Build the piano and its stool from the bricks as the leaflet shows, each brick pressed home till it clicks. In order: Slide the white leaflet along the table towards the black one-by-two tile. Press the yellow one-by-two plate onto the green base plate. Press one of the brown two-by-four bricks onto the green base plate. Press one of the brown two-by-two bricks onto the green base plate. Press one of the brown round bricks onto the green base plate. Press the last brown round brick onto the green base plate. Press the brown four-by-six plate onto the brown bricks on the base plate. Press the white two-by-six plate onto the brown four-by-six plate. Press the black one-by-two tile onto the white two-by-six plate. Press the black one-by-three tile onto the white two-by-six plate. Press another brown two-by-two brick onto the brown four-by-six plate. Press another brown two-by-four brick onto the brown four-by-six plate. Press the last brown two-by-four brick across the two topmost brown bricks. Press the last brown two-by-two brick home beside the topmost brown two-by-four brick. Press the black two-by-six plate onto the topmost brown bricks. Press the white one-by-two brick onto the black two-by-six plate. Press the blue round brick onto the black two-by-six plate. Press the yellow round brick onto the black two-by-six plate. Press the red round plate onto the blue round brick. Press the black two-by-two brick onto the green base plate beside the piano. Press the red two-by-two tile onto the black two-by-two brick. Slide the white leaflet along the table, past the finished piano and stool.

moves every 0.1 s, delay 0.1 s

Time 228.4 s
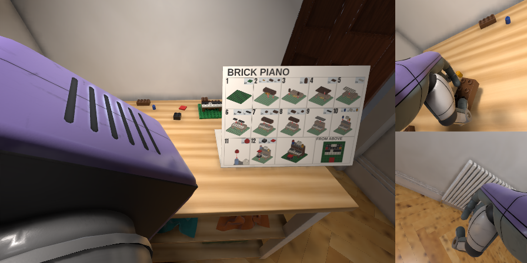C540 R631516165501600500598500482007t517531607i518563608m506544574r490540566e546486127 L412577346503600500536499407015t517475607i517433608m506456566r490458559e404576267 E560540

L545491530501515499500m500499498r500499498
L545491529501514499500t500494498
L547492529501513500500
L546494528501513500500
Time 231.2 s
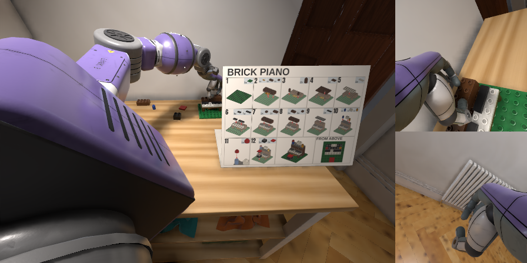C540 R631516165500600500598500482007t517531607i518563608m506544574r490540566e546486127 L520583416500600500434500425015t516475607i518433608m506456565r490458558e455522344 E560540

hold
hold
L500500498500499500500e496504500
L499500496499498499500
L499501497499498499500
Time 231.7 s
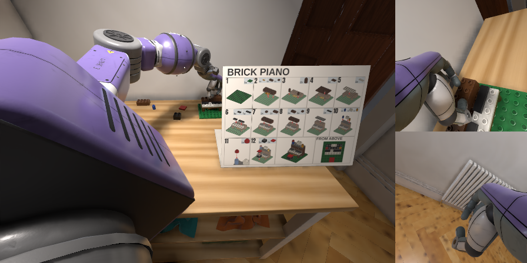C540 R631516165500600500598500482007t517531607i518563608m506544574r490540566e546486127 L520583416500600500434500425015t516475607i518433608m506456567r490458560e454522344 E560540

L499502499
hold
hold
hold
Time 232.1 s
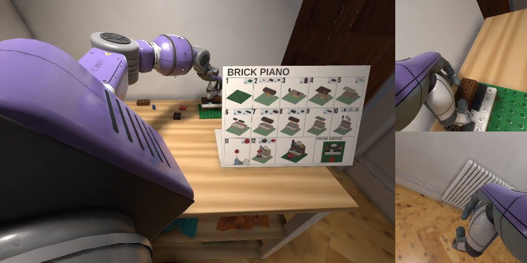C540 R631516165500600500598500482007t517531607i518563608m506544574r490540566e546486127 L520583415501600499436500423015t516475607i518433608m506456567r490458560e453523344 E560540

hold
L501501500
L501502499
L500503499
L499503500
L499504500
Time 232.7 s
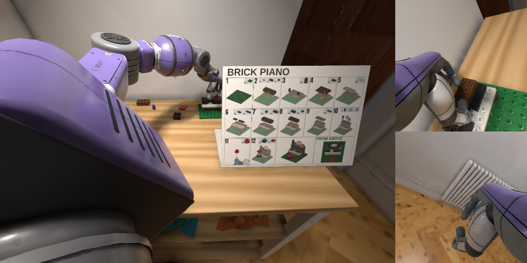C540 R631516165500600500598500482007t517531607i518563608m506544574r490540566e546486127 L520584415501600499436500424015t516475607i518433608m506456567r490458560e453523344 E560540

L500505500t501497499i500504498m500500501
L500507500
L500509500i500505498m500500499r500500499
L500511500t501496499m500500498r500499498
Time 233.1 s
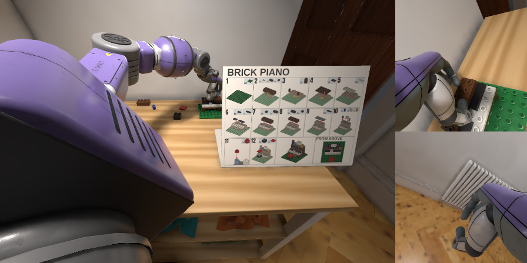C540 R631516165501600500598500482007t517531607i518563608m506544574r490540566e546486127 L520585415502600499436501424015t516475607i517433607m506456567r490459560e453523345 E560540

L499513501t501495499i501506499m500500497
L499515501r500499498
L499515501t501496499i501505500
L499516500r500501500
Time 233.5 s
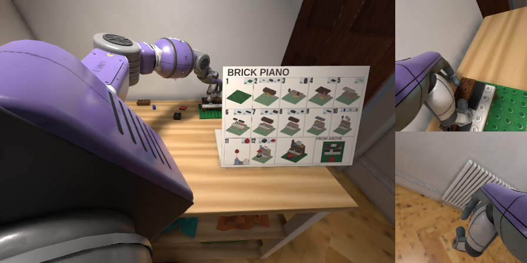C540 R631516165501600500598500482007t517531607i518563608m506544574r490540566e546486128 L520586416502600500436501424016t517475606i517433606m506456565r490457558e454524345 E560540

L499519500m500500501r500501501
L499521500
L499522500
hold
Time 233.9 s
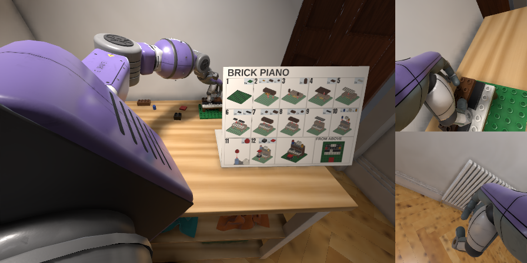C540 R631516165501600500598499482007t517531607i518563608m506544574r490540566e547486128 L521586416502600500436501423016t517475605i518432606m506456565r490458558e454524345 E560540

L501503503500500500500t501495500i501507499m500500499r500499500
hold
Lt501494499m500499498r500499498
hold
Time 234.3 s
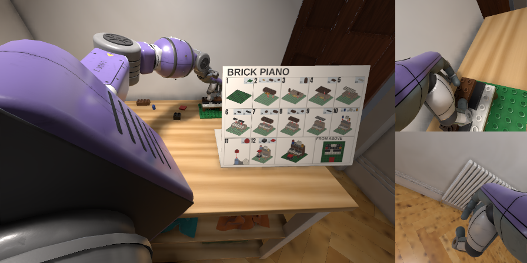C540 R631516165500600500598500482007t517531607i518563608m506544574r490540566e546486127 L521585416502600500436501423016t517475606i518433607m506456565r490458558e454523345 E560540

Lt500496499i500505499r500500499
Lm500501501r500501501
Lm500501502r500501502
L500504501t500498500i500503500m500500501r500500501
L502503502500500499500t500501500i501500500m500499499r500499499
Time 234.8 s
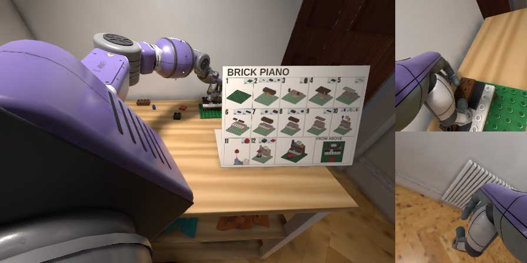C540 R631516165500600500598500482007t517531607i518563608m506544574r490540566e546486127 L521586416503600500436502424015t517475606i517432607m506456565r490458558e454524345 E560540

Li500499500
L501502501t500502500i500498500
L501500500t500503500i500497500
L500498500i500497500
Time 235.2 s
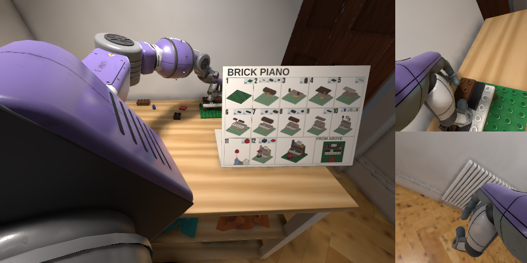C540 R631516165500600500598500482007t517531607i518563608m506544574r490540566e546486127 L522586416504600500436502424018t516476606i517431607m506455563r490457556e454524345 E560540

L496493502t500503501
L489487503500500501500t500501500i499499500m500501503r500501503
L476487504501500502500m500500506r500501505
L460491504502500503500t500499500m500500506r500501505
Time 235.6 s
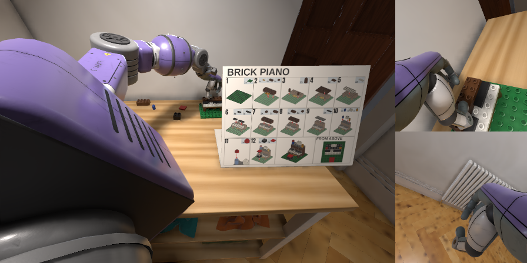C540 R631516165500600500598500482007t517531607i518563608m506544574r490540566e546486127 L518582417502600500435502424022t517479606i517429607m506456565r490458558e452523344 E560540

L450496504502500503500m500500506r500501505
L447499504502501503500m500501505r500501504
L447501504502501504500i500499500r500501504
L447501504503501504500
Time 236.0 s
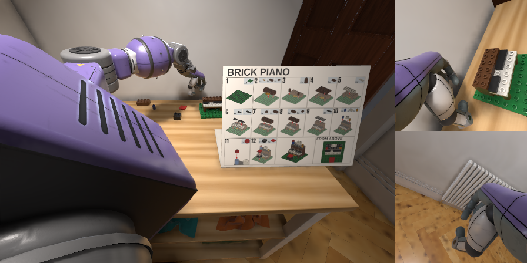C540 R631516165500600500598500482007t517531607i518563608m506544574r490540566e546486127 L499580419499600503435502424021t517478606i517428607m506456572r490459564e439528340 E560540

L446500505504501504500m500500501
L446501505503500505500
L448501504503500505500e482514487
L448501504504501505500e484511489
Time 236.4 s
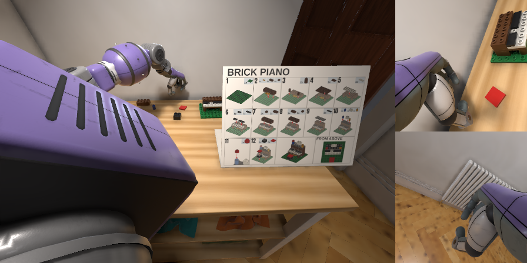C540 R631516165500600500598500482007t517531607i518563608m506544574r490540566e546486127 L472580421492599509434501425021t517478606i517428607m506456574r490460566e428538335 E560540

L445501504503501505500
L445501504503500504500
L448501504503500504500
L450501504503500504500
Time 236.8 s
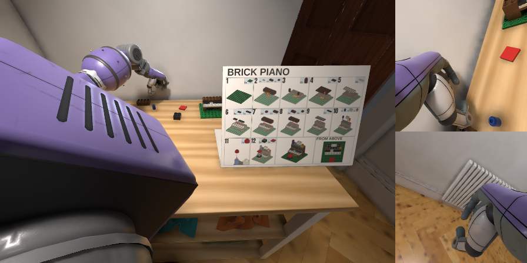C540 R631516165500600500598500482007t517531607i518563608m506544574r490540566e546486127 L451581423487598514433501425021t517478606i517428607m506456574r490460566e421543329 E560540

L454503504502500503500
L461508504502500502500
L475513503501500502500
L487517501
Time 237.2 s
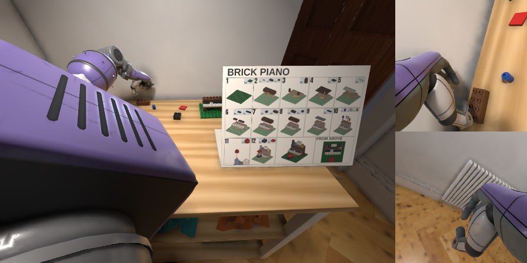C540 R631516165500600500598500482007t517531607i518563608m506544574r490540566e546486127 L430583425483597517433501426021t517478606i517428607m506456574r490460566e420545328 E560540

L497513501
L500507500
hold
hold
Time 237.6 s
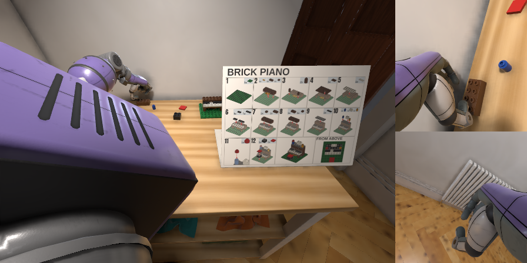C540 R631516165500600500598500482007t517531607i518563608m506544574r490540566e546486127 L428588425482597517433501426021t517478606i517428607m506456574r490460566e420546328 E560540

hold
L501507499500501501500
L502512498
L501512499
L500510500
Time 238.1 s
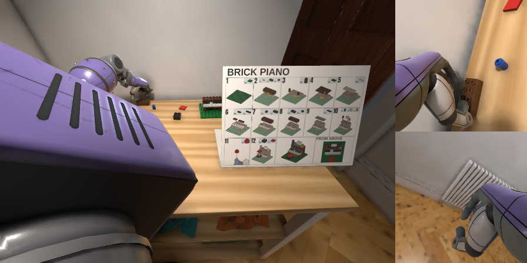C540 R631516165500600500598500482007t517531607i518563608m506544574r490540566e546486127 L428590424481597517432500426021t517478606i517428607m506456574r490460566e420547327 E560540

L500505500
hold
hold
Lt500497500i500503500
Lt501495500i501505500
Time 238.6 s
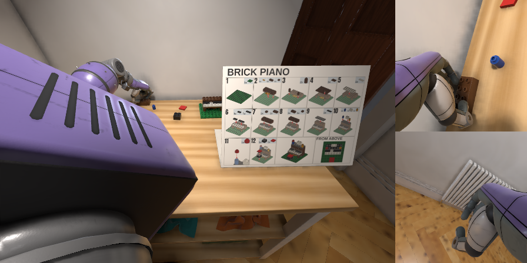C540 R631516165500600500598500482007t517531607i518563608m506544574r490540566e546486127 L428593424481597517433500426021t517478606i517428607m506456574r490460566e420548327 E560540

hold
Li500505500
Lt500501500i499500500
Li500502499m500500499r500500499
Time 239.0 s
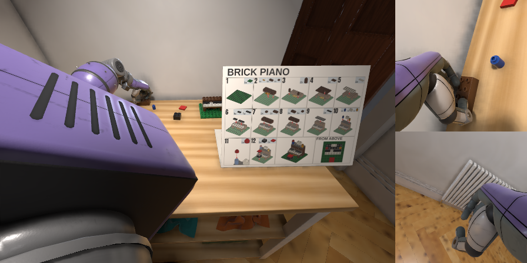C540 R631516165500600500598500482007t517531607i518563608m506544574r490540566e546486127 L428593424481597517432500426015t517475607i517432608m506456574r490460566e420548327 E560540

Lt500498498i501504498m500500497r500500497
Lt500495498i501506498
Lm500500497r500500497
L500498500i501506498m500500497r500500497
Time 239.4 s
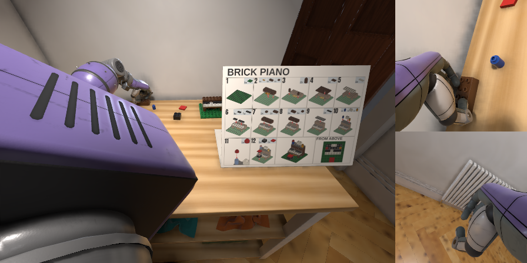C540 R631516165500600500598500482007t517531607i518563608m506544574r490540566e546486127 L428593424481597517432500426015t517475606i517433607m506456571r490459563e420548327 E560540

L501494500m500500497r500500497
L505486500500501501500m500500497r500500497
L513480500
L529481498500500501500m500500497r500499497e498492500
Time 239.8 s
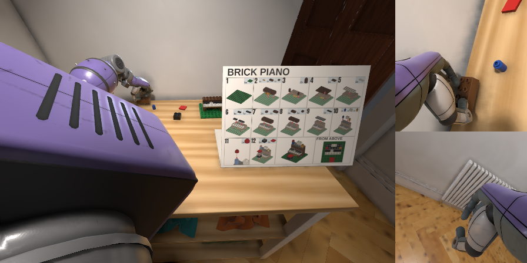C540 R631516165500600500598500482007t517531607i518563608m506544574r490540566e546486127 L430589424481596518432500427015t517475606i517433608m506456568r490459560e420547327 E560540

L544484495
L553487493m500500497r500499498
L556489493
L554490493500499499500m500499498r500499499
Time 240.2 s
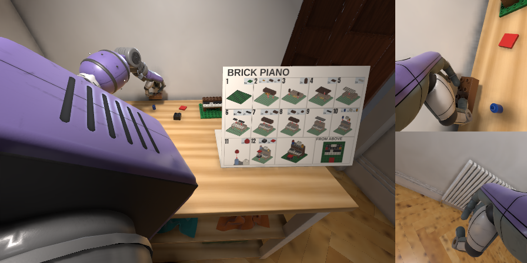C540 R631516165500600500598500482007t517531607i518563608m506544574r490540566e546486127 L450582422479596518432499427015t517474606i517432608m506456564r490458557e420545328 E560540

L555490493
L556490493
L555490493
L555490493
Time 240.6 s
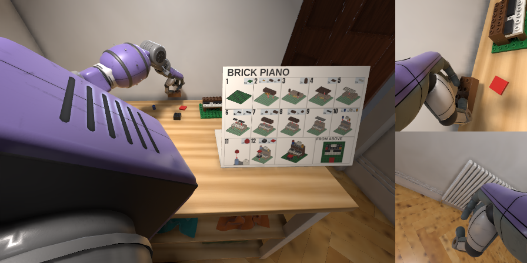C540 R631516165500600500598500482007t517531607i518563608m506544574r490540566e546486127 L474578419480596518433499426016t517474606i517432608m506455563r490457556e424540332 E560540

L556489493
L554490494
L552492494
L545497494
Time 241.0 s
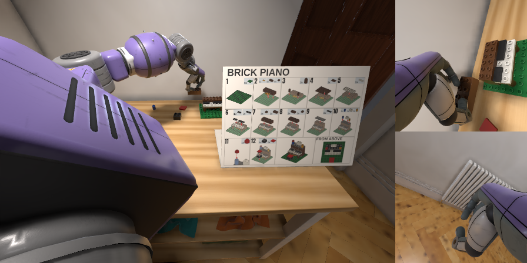C540 R631516165500600500598500482007t517531607i518563608m506544574r490540566e546486127 L498573416480596518433499426016t517474606i517432608m506455563r490457556e435530339 E560540

L537503495500499499500e523489509
L523511498
L509516499
L502511500
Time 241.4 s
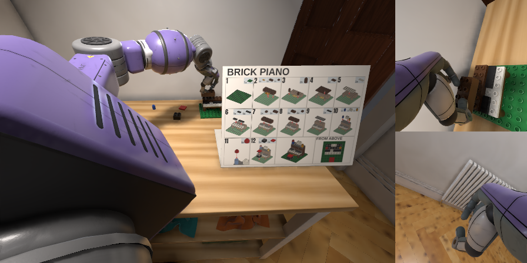C540 R631516165500600500598500482007t517531607i518563608m506544574r490540566e546486127 L511576415480596517434500425016t517474606i517432608m506455563r490457556e445524343 E560540

hold
hold
L500500500
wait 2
L502499500
L504499500
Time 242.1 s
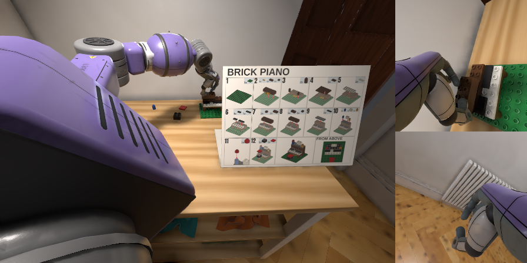C540 R631516165500600500598500482007t517531607i518563608m506544574r490540566e546486127 L512578414481597517434500425016t517474606i517432608m506455563r490457556e446525343 E560540

L503500501
L501502501
hold
L500500500501500500500
